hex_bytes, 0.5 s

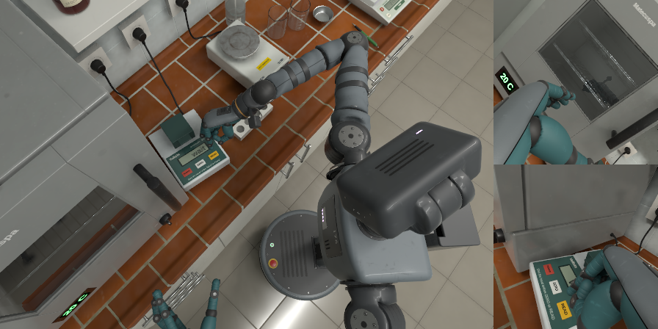R -91 845 352, -20 87 -44, -98 -18 10, 0, tips 21 44 80, 17 49 125, 6 44 75, -10 40 66, -22 39 60. L -112 676 -31, -19 1 98, 98 5 18, 96, tips 15 12 123, 21 -106 124, 4 -106 125, -13 -107 122, -28 -104 102. Camera 958, 1 94 33, 100 -1 0

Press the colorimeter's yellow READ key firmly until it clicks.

98D8354547FF7FE809FFF8008008008008008008008008008008008008008008008028077FE7FF800800000800800800800800800800800800800800800800800800
